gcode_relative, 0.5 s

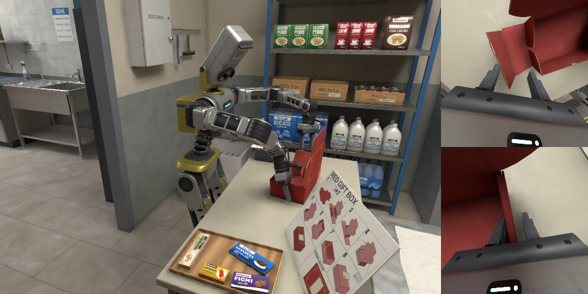R 450 -116 25, 36 -19 -91, -16 -98 14, 33. L 482 210 156, 3 -18 -98, -65 -75 12, 58. Base. Camera 543 -1261 700, -32 87 -36, 94 35 0

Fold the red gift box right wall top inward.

T1 G91 G1 X0.0 Y0.0 Z0.0 A0.0 B0.0 C0.0 S33.2
T2 G91 G1 X9.4 Y40.0 Z-1.3 A-6.2 B4.7 C25.4 S78.4
